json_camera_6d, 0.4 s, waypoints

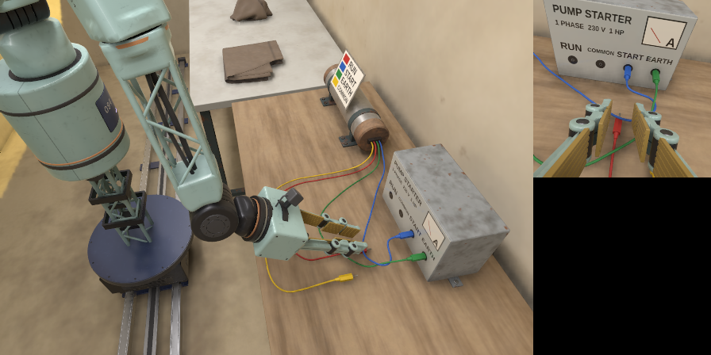R 193 139 766, 86 23 45, 17 71 -69, 32. Camera 740, -8 -68 -73
{"arm": {"position": [0.193, 0.139, 0.766], "rotation": [0.478, -0.669, -0.569, 0.168, 0.705, -0.689], "gripper": 0.032}}

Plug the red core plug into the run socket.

{"arm": {"position": [0.189, 0.146, 0.773], "rotation": [0.488, -0.659, -0.572, 0.163, 0.713, -0.682], "gripper": 0.032}}
